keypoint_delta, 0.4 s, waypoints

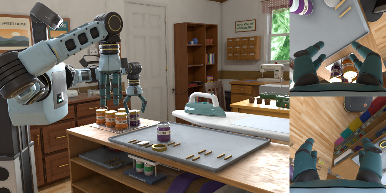R -104 130 886, 0 100 0, 0 0 100, 112, tips 19 -66 131, 19 66 131, -19 66 131, -19 -66 131. L -62 292 1546, 0 100 1, -99 0 -12, 65, tips 19 41 131, 19 -40 131, -19 -40 131, -19 40 131. Base. Camera 445, -1 14 99, 100 4 0

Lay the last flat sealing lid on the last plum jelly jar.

R500500499500501501500501501t500500500i500500500m500500500r500500500 L532542383528499445475499549t500501500i500500500m500500500r500501500 B501500500
